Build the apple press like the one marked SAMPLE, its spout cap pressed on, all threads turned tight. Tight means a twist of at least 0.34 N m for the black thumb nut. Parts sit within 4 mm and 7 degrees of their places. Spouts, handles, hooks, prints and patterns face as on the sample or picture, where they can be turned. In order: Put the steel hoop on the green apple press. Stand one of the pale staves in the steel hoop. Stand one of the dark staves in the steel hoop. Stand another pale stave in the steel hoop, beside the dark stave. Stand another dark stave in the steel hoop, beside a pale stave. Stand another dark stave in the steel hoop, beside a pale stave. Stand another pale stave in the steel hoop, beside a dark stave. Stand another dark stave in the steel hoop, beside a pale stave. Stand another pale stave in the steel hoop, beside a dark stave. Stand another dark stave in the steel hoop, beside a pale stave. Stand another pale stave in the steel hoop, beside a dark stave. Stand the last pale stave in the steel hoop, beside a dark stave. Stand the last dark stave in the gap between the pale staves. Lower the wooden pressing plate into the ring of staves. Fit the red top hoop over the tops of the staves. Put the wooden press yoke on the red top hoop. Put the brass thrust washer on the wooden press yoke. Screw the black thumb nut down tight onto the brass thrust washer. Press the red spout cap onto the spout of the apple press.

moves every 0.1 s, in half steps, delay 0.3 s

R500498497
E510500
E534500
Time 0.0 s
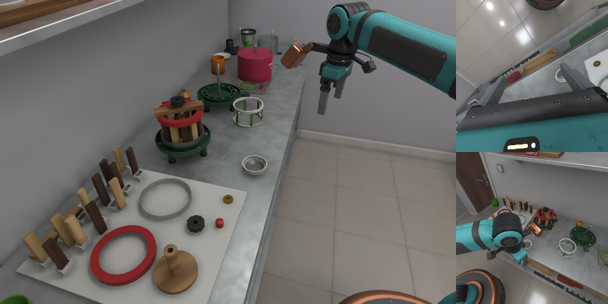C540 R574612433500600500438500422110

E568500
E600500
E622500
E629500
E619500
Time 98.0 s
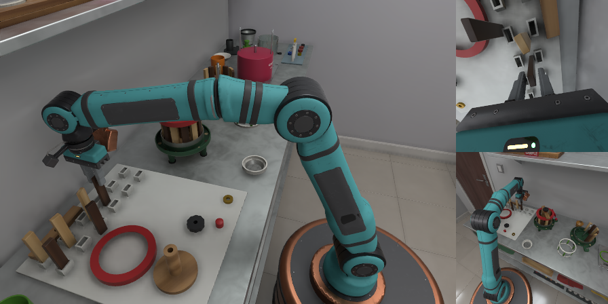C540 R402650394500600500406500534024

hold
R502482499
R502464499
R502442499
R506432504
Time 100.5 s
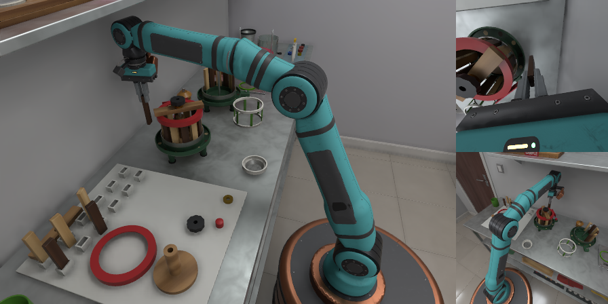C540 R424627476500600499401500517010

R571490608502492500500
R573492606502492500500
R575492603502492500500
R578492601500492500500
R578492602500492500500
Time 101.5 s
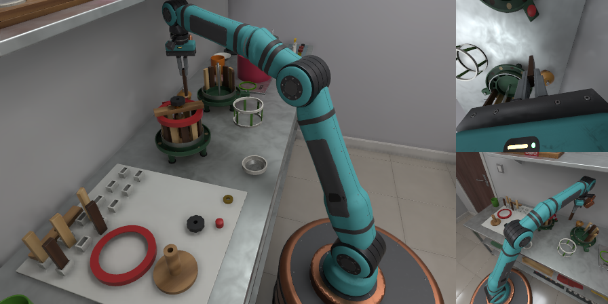C540 R454624526500600499400500504010

R544522566
R526532546500496500500
R508536526
R502530512
R500518502
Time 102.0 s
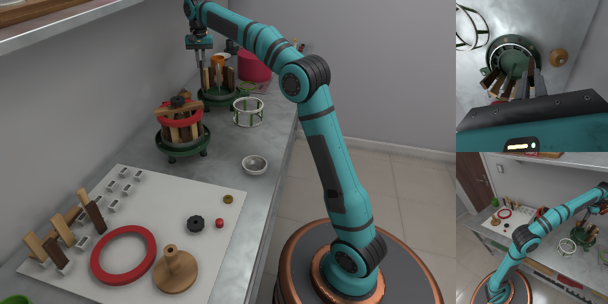C540 R470626547499600500400499499010

hold
hold
hold
R504504500
R504510500
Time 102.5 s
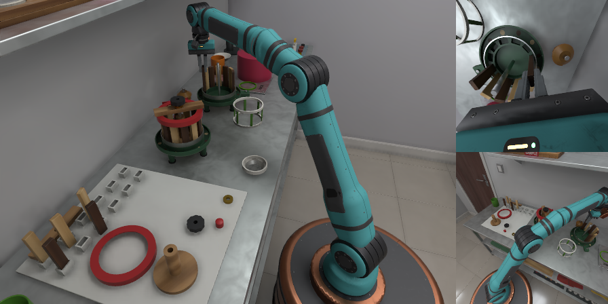C540 R470633550499600500400499498010

R504516500
R502516498
R502516498
R502516498
R502514500
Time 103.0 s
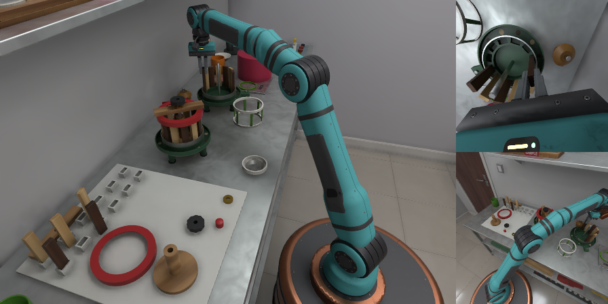C540 R470635551499600500400499498010

R502512498
hold
hold
hold
R502498500500500500515
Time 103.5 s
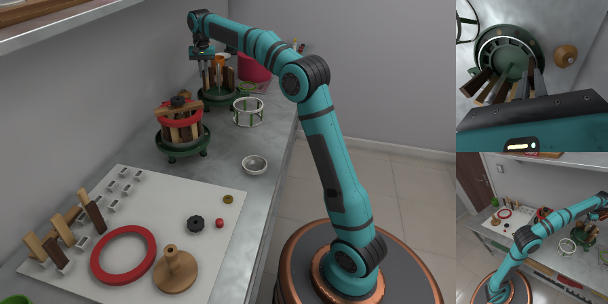C540 R470639551499600500400499498010

hold
hold
R504496498
hold
hold
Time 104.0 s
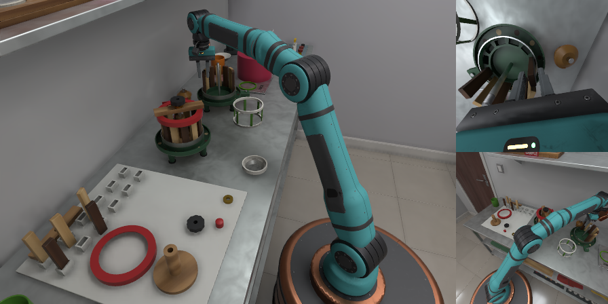C540 R470639551500600500400500498025

hold
hold
hold
R502480498
R500462496
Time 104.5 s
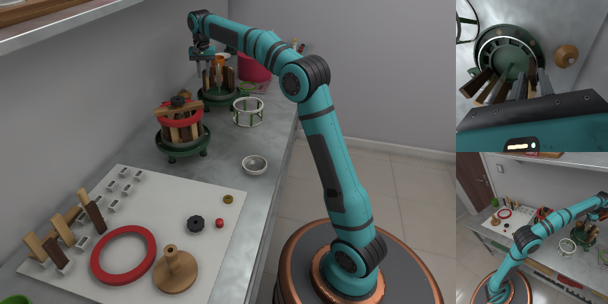C540 R470639551500600500400500498025

R498442484
R493436466
R481440436
R468454407500502500500
R458470389
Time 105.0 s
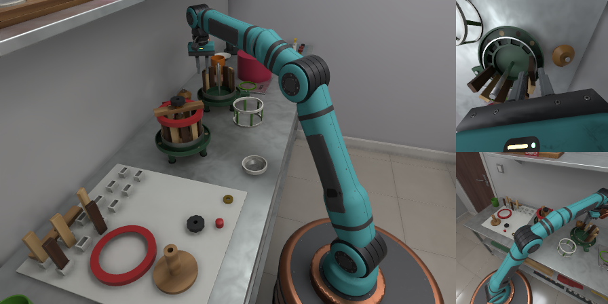C540 R470633549500600500400500498025

R454480381500502500500
R451486381
R451488381500502500500
R451488382
R451490382
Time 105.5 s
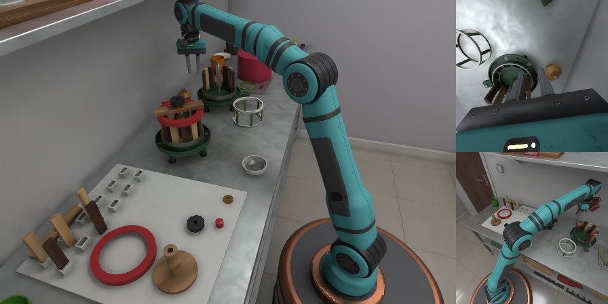C540 R461625527500600500400500499025

R450490382500502502500
R450492382
R452490382
R451490382498502500500
R451492382
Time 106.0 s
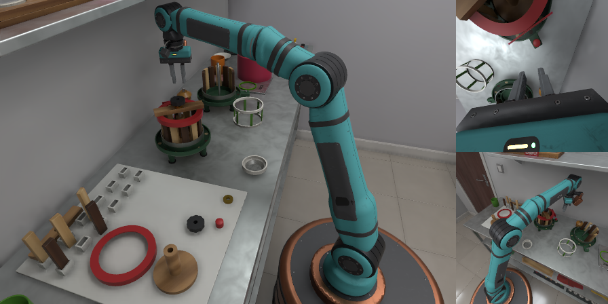C540 R449623501500600501400500500025

R451494381
R450494381500502500500
R450496381
R450498381
R451500381
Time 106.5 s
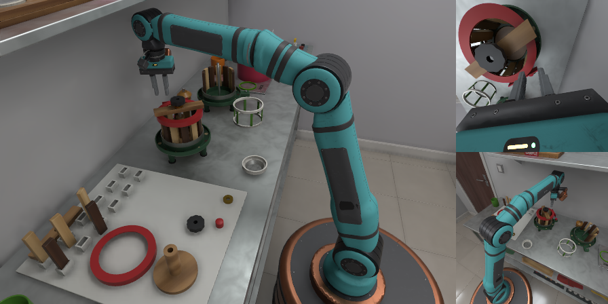C540 R438622474500600500400500502025

R453502381498502502500
R453504381
R453506381
R450508382500502500500
R450510382
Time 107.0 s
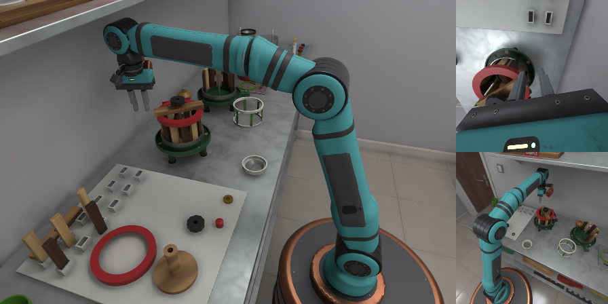C540 R426623447500600500400500503025

R452510382
R453510382498502500500
R453510382
R451512382
R450516382500502502500
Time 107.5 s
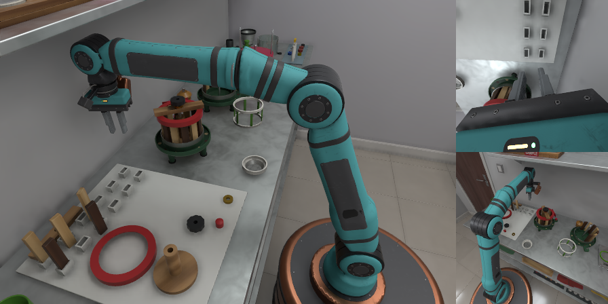C540 R414625420500600501400500504025

R452518384
R454522386
R460534400498502500500
R467544418
R481544449
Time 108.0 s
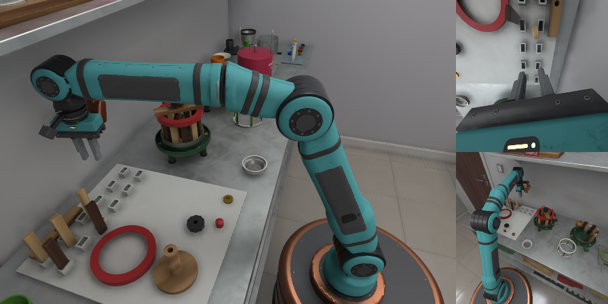C540 R403629394500600501400500506025

R490536475
R499518492
hold
R502498498
hold
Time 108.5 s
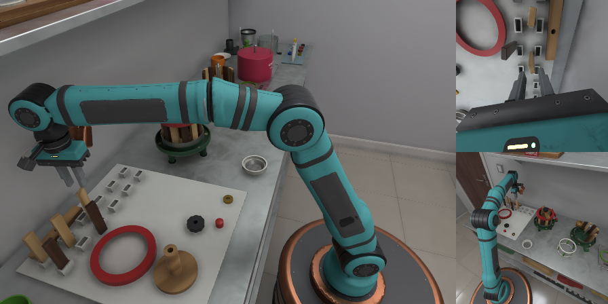C540 R396639380500600500400500507025

hold
R502510498500498500500
R502522498
R502538498500496500500
R504544498
R504540500
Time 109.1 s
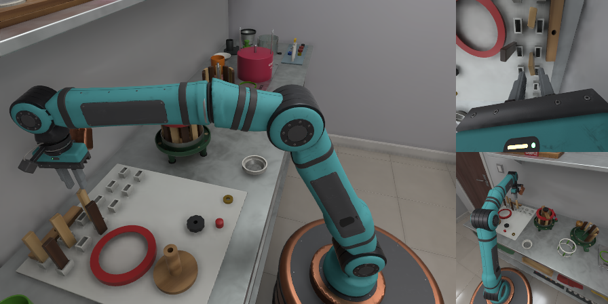C540 R396640380500600500400500506025

R504528500
R502514500
hold
hold
R502496498500500500475
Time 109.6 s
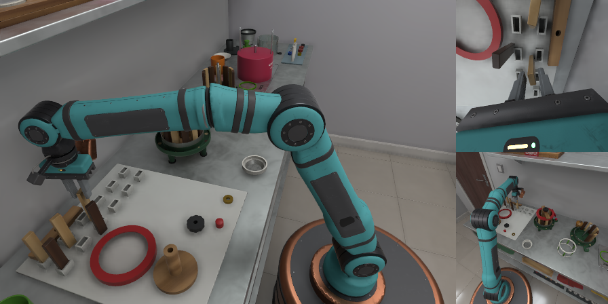C540 R396649380500600500400500505025

hold
hold
hold
hold
hold
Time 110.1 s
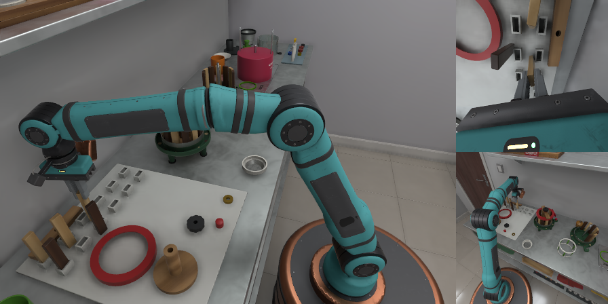C540 R396650380500600500400500505011

R504482500
R504464500
R504442500
R504432504
R509430528502502500500
R517434557500504500500
R524448589500506500500
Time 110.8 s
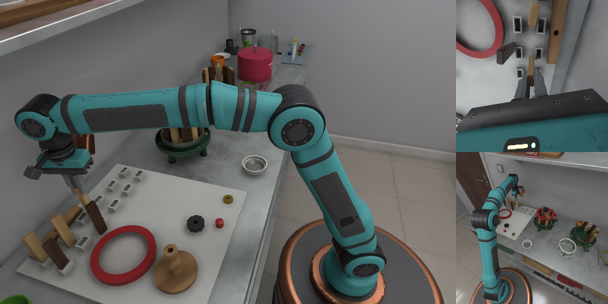C540 R397643380500600500400500505010

R532464610500508500500
R534478620500510500500
R536484624502510500500
R536486625502510500500
R536486625502508500500
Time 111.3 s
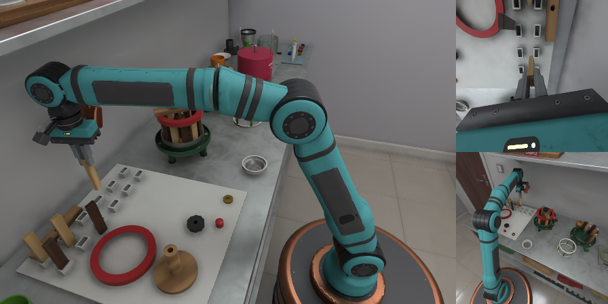C540 R401631397500600499400500509010

R536488624500508500500
R536490624500508500500
R536490626502510500500
R535490626502510500500
R537490623502510500500
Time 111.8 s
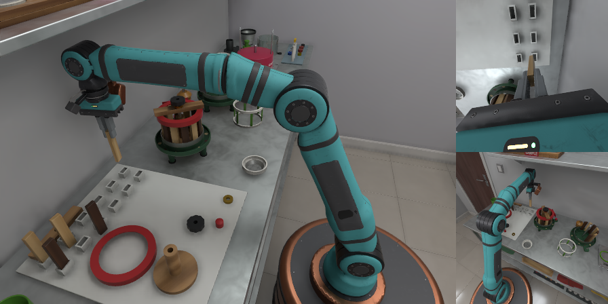C540 R408629426500600499401500516010

R537490623500508502500
R539488623502508502500
R541488624502508500500
R546490621502510500500
R549490620500510500500
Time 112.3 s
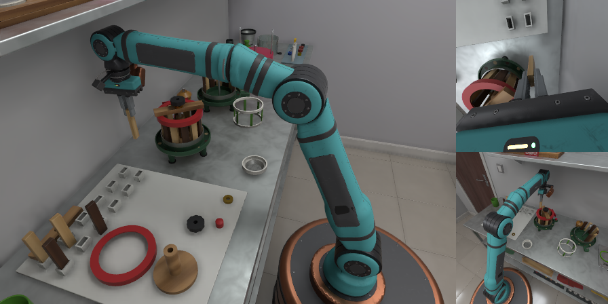C540 R416628454500600499403500523010

R557490617500510500500
R562490613500508500500
R573492607502508499500
R583490599502508499500
R592490591502508499500
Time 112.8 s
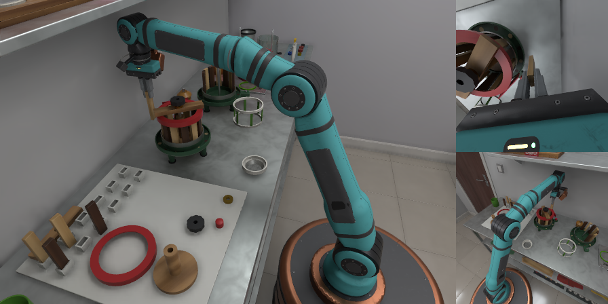C540 R427626482500600499405500530010

R596490587500508500500
R601492584500508500500
R604492583502510499500
R606492578502508499500
R606494578502508499500
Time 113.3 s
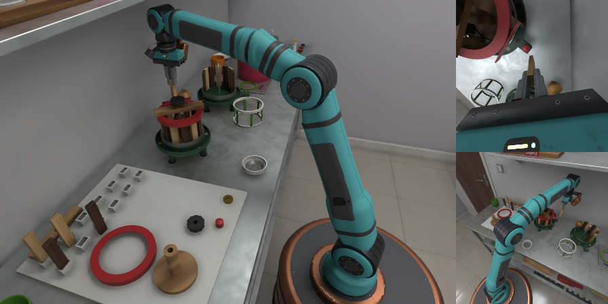C540 R446625505500600499407500536010

R607496576500508500500
R607496575500508500500
R609498573500508500500
R608500573502508499500
R606506571502508499500
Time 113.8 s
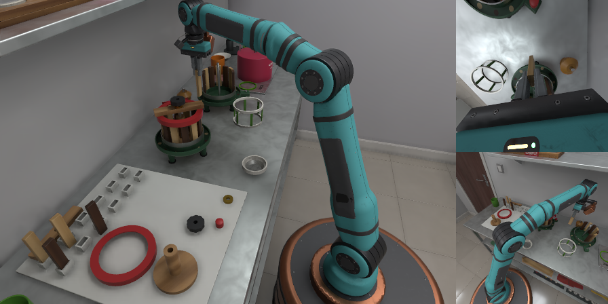C540 R470624523499600499409500542010

R602512565502508499500
R589522550
R574530535500504500500
R548532517
R528530505
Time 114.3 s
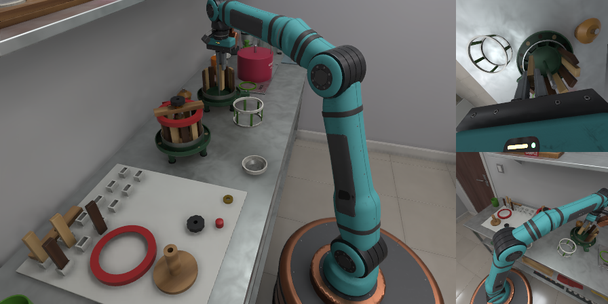C540 R493626539499600500412499548010

R512518498
hold
hold
hold
R501504502
